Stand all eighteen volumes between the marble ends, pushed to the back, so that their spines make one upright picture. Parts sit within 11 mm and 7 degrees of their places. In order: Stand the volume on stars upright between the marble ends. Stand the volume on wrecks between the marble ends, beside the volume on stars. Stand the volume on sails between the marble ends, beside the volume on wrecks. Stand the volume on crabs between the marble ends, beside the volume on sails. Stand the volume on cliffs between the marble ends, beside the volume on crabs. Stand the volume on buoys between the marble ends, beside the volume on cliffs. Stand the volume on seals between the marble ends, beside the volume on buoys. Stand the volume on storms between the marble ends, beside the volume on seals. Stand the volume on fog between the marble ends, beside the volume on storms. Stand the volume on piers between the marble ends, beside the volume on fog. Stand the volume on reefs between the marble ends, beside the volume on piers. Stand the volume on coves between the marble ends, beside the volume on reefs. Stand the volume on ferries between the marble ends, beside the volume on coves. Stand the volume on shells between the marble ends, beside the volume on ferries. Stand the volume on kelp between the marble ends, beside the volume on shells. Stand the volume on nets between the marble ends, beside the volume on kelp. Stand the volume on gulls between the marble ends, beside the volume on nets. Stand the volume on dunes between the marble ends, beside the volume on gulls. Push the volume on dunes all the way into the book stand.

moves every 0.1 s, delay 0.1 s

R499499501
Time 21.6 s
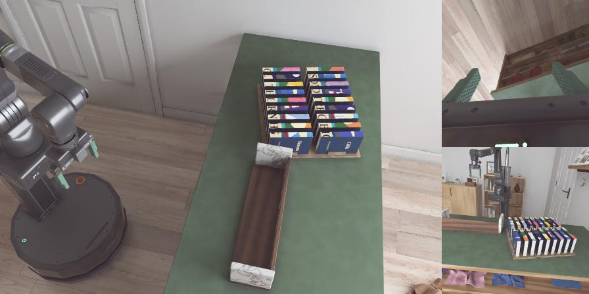C553 R399728411500600500551500586110e336639471

B501502501
B504505502
R500500501 B509511504
B514517506
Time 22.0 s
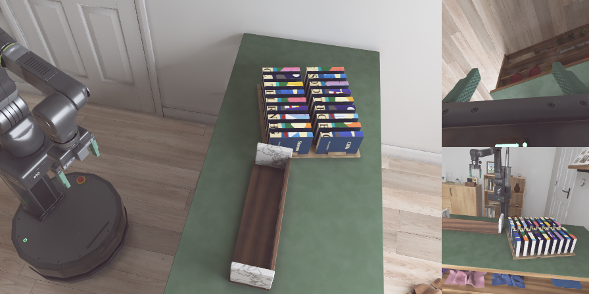C553 R401728412500600500551500586110e337639471

B519523508
B523528509
B526533511
B530537513
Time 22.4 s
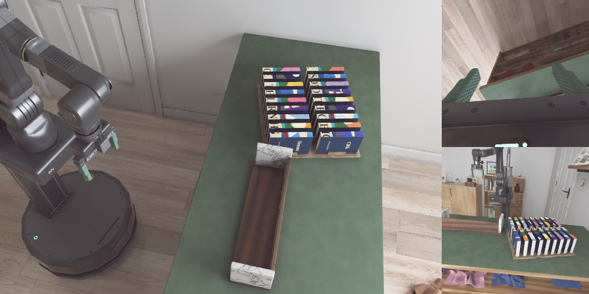C553 R413728418500600500549500587110e349639476

B533541515
B536545516
B539549517
B541552518
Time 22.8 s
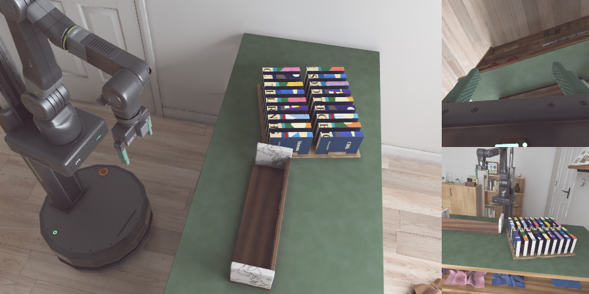C553 R441728433500600500544500590110e370639486

B543554518
B544555519
B545556520
B545557520
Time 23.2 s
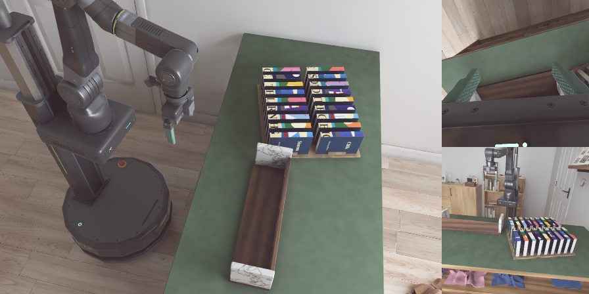C553 R472728452500600500539500592110e398639500

B545557519
B545557519
B544555519
B542553519
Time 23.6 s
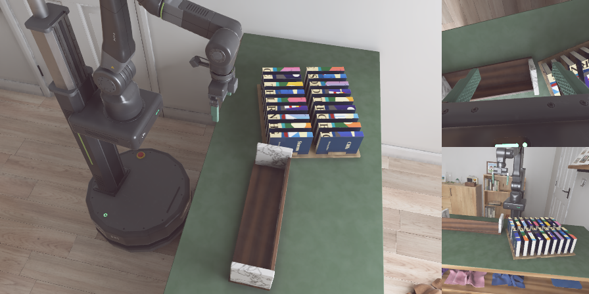C553 R503728473500600500534500594110e426639518

B540551518
B538548517
B535544515
B532540514
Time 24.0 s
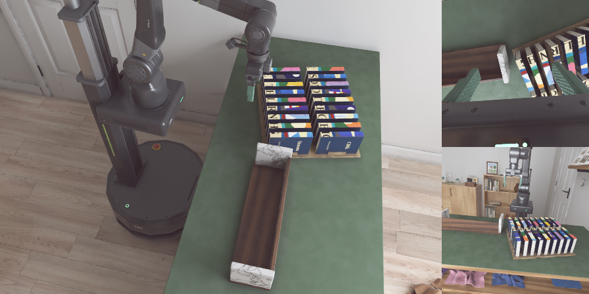C553 R527728492500600500529500596110e451639535

B529536513
B526532511
B521527509
B517521507
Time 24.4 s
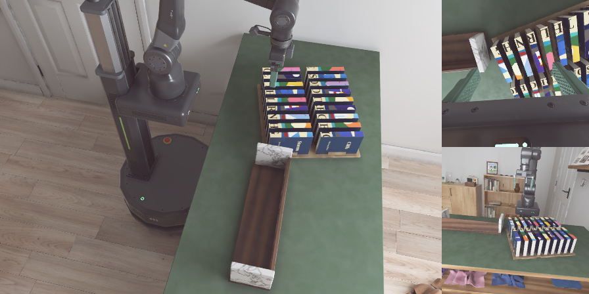C553 R545728508500600500526500597110e468639548

B513515505
B508510504
hold
hold
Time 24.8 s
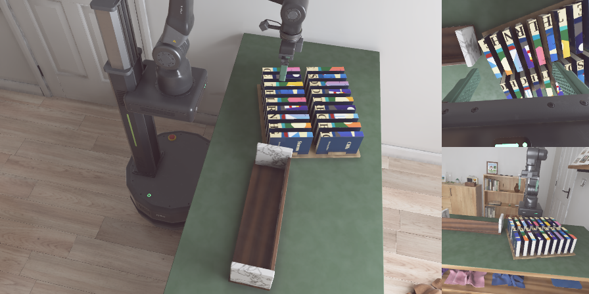C553 R554728515500600500524500597110e476639554

hold
hold
hold
hold
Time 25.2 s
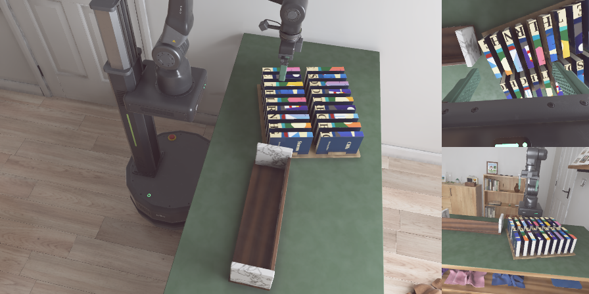C553 R554728515500600500524500597110e476639554

hold
R502509513500498502460
R504518526500496505460
R506525535501494506460
R507528538501494507500
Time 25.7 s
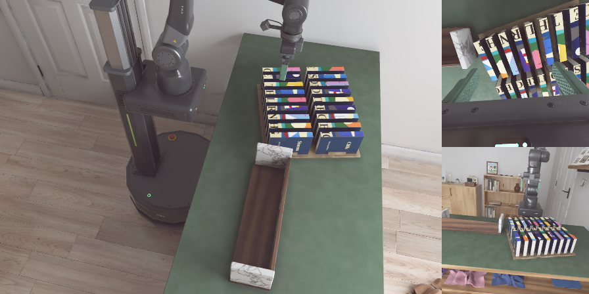C553 R555732520496600500521501598110e478639555

R507530539501494507460
R508530539501494506460
R507530539501494506476
R507531539501495506500
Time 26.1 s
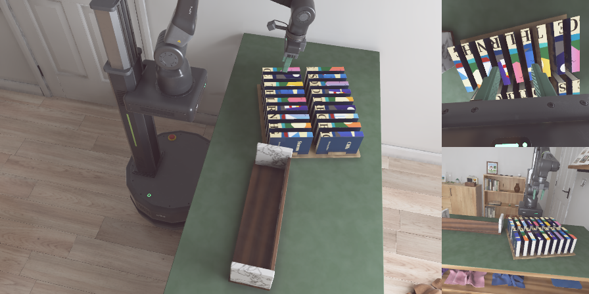C553 R559745537486599500512502599037e488642558

R507531539501495505500
R507532538501496504500
R506532537501496504500
R506531535501496504500
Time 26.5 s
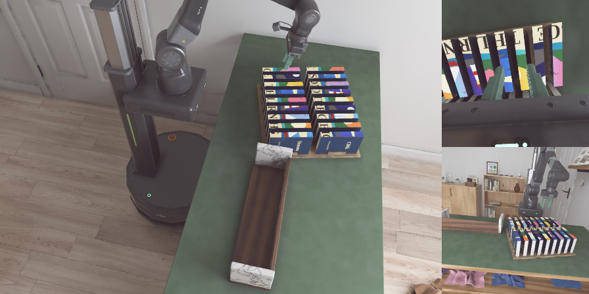C553 R562759553478598500504501600033e501648564

R504526527501497503500
R502519518501498503500
R500509508
R499502502
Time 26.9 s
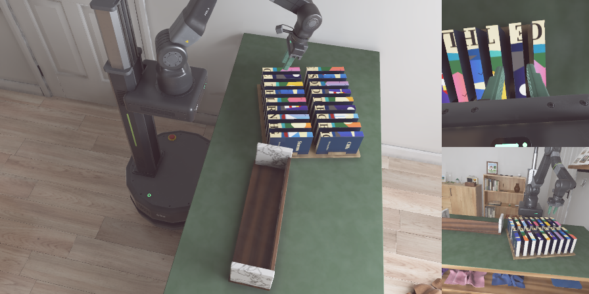C553 R565770565473596499500501600033e510654570

hold
hold
hold
hold
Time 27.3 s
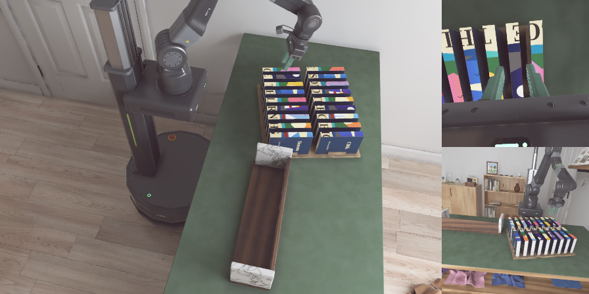C553 R565771566472596500499500600033e511654571

hold
R498499499
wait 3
R499509499
R499520499
R499529499500499500500
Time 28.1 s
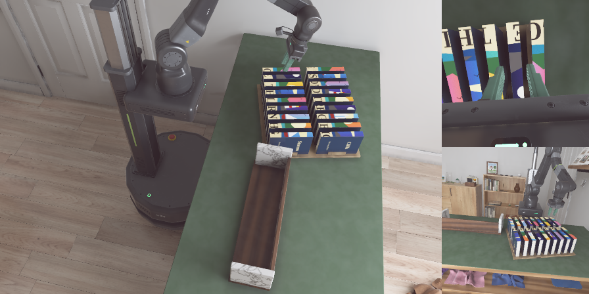C553 R565774566472596500499500600033e512655571

R499531499
R498529499
R498525500
R499518500
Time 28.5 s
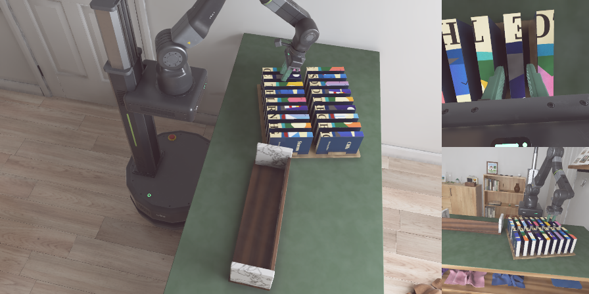C553 R565786565472596499499500600033e519660572

R499512500
R499506499
hold
hold
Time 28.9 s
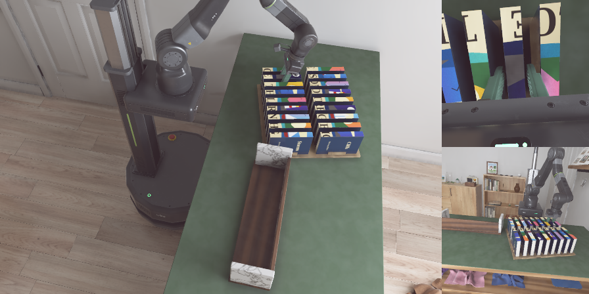C553 R565791566472596499499500600033e523663572

hold
R499499500500500500467
hold
hold
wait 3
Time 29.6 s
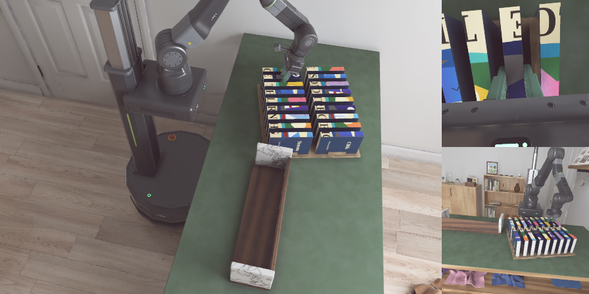C553 R565791566472596499499500600024e523663572

R499493499
R499482499
R501467502
R505454507
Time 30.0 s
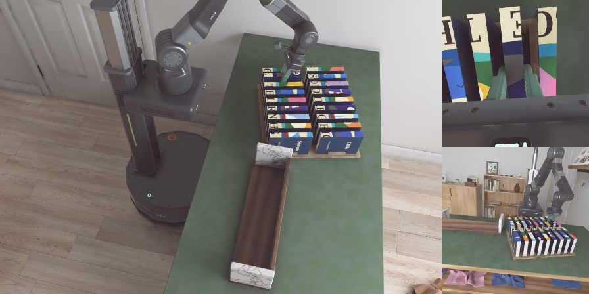C553 R565787566472596499499500600024e521662572

R507447509
R507446506501500499500
R502452495501500498500
R494461479500501498500
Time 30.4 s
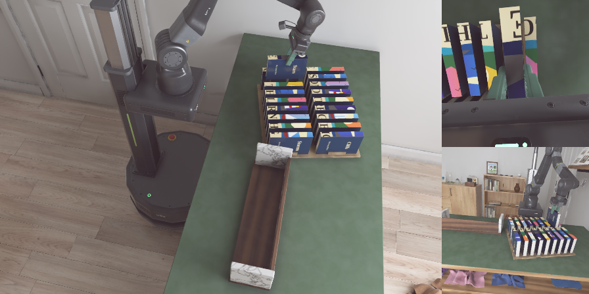C553 R568765568473596500498500600024e510654571

R486473464499501498500
R481485454500500497500
R477492449500500497500
R476494448499500497500
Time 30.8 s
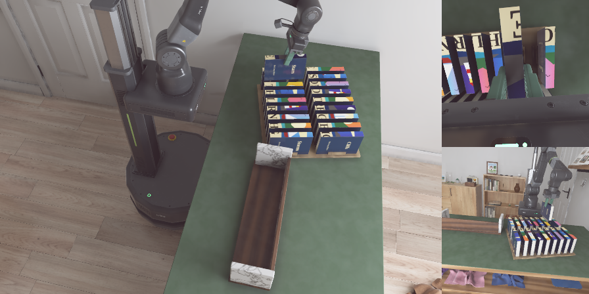C553 R561755552477597500499500600024e500647565

R476494448499500497500
R476495448499501497500
R477495448499501497500
R477495448499500497500
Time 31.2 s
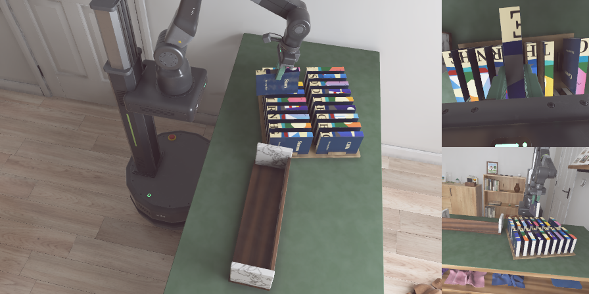C553 R551754530481598499500501600024e491643557

R476495449499500497500
R476495449499500497500
R477496448499500496500
R478497448499501496500
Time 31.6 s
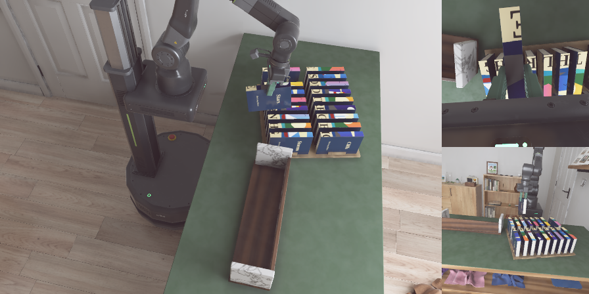C553 R541752508486599499500501600024e485642550

R479498448499501495500
R480500447499501493500
R480502447499501492500
R481503447499501491500
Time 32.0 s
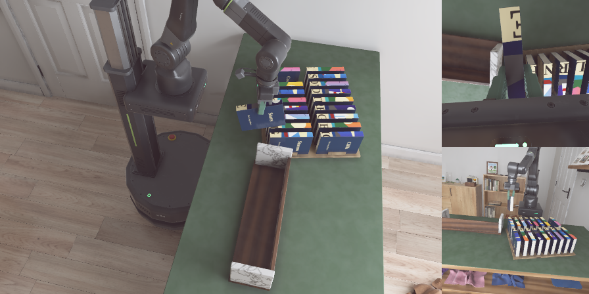C553 R533752488494600498502502600024e481642542

R483505447498501489500
R485508447498502487500
R486510447498502486500
R487513447498502484500
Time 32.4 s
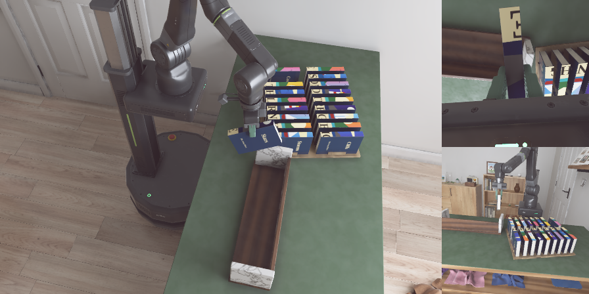C553 R524755463512599497505503600024e479643532

R489514448497502482500
R490515448497503481500
R490515448498503481500
R490515448498503481500
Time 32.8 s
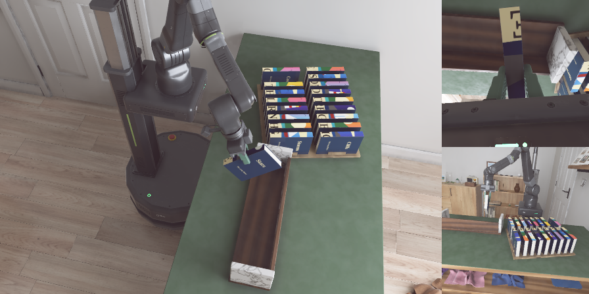C553 R519762440537592493509504600024e477649517

R490515448497503480500
R489514448497502480500
R489514448498502480500
R489514448498503480500
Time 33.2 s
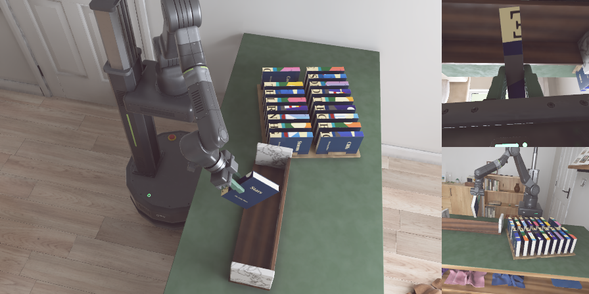C553 R515769417562578488513504599024e471659497

R489515449498503480500
R489516449498503480500
R490518449497503480500
R490519450497503480500
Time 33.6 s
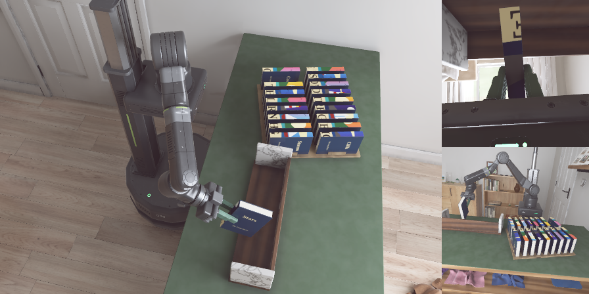C553 R510776395580557484518503598024e463676477

R490520453498502481500
R491520456498502482500
R493516465498502485500
R496510479499502490500
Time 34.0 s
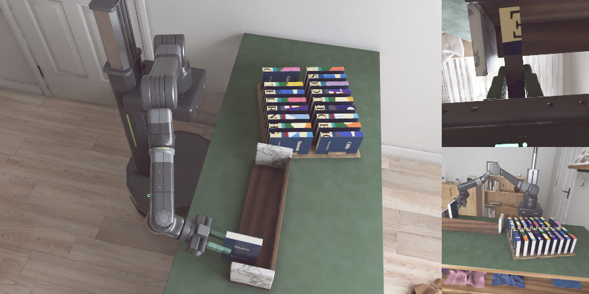C553 R505785375592534479522501598024e454701461

R499503491500501495500
R501500498
hold
R501499501499500499500
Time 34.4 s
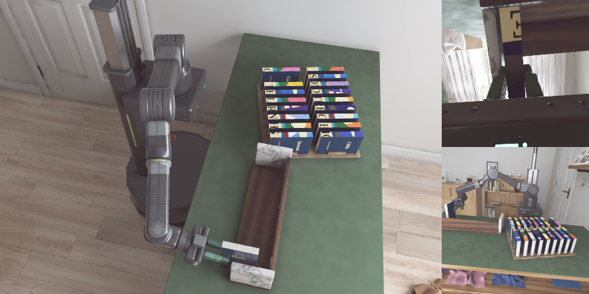C553 R504787371593528478523500597024e452711458

hold
R500498502500500499500
R500500499
R500505494500501498500
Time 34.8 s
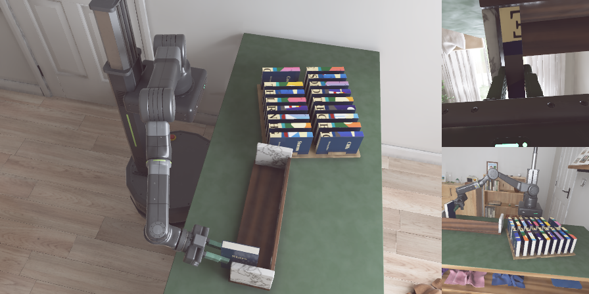C553 R504787371594528478523500597024e452711458

R501508492
R502506494499501499500
R502502497
hold
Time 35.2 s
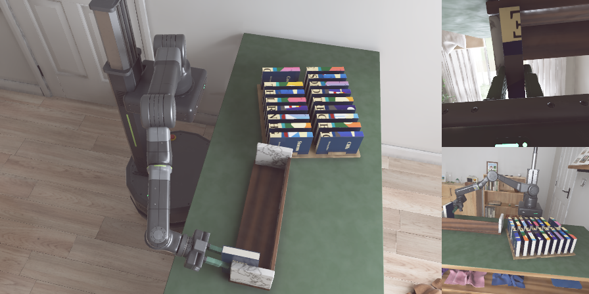C553 R505790368594527478523500597024e452716456

R500500499
hold
hold
R499500499500501500510
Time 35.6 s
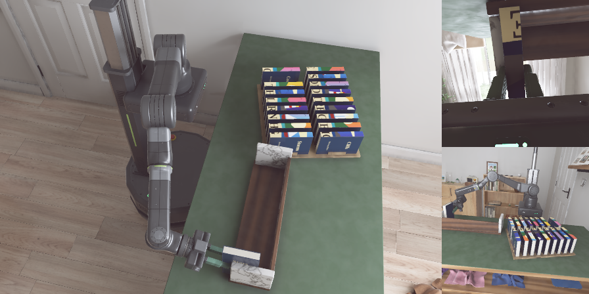C553 R505791368594527478523500597024e452717456

R499500499500501500509
hold
R499499499
hold
hold
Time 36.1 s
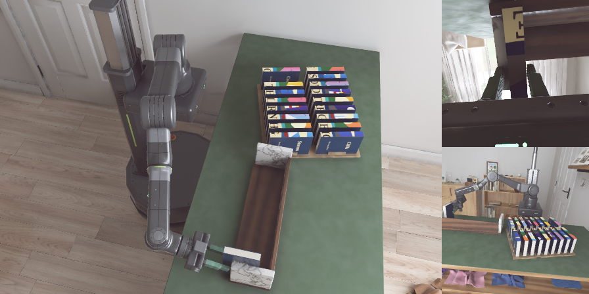C553 R505791367594527477524500597033e452717456

R495497503500500501500
R485493505500500502500
R476489507500500504500
R471487508501499505500
